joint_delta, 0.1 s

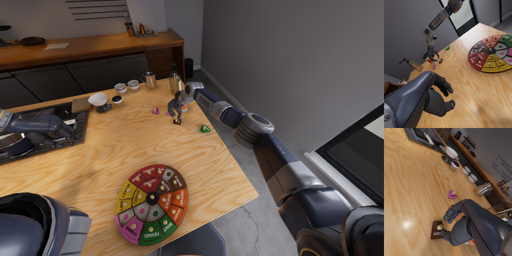R joints -10 77 -70 27 84 -54 -30, 652 117 1004, 0 0 -100, 51 86 0, 21, tips 15 29 124, 23 65 126, 6 65 125, -10 40 66, -21 39 59. L joints 98 84 -70 84 117 -96 -65, 348 460 1151, 0 -1 -100, -54 84 0, 15, tips 15 -32 125, 24 -62 126, 6 -62 125, -9 -40 66, -21 -39 59. Torso joints 673. Base. Camera 111 5 1531, 65 2 -76, 3 -100 0

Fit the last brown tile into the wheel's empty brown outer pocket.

R501494500503497505501499t500500500i500500500m500500500r500500499l500500500 Lt500500500i500500500m500500500r500500500l500500500 B500500500
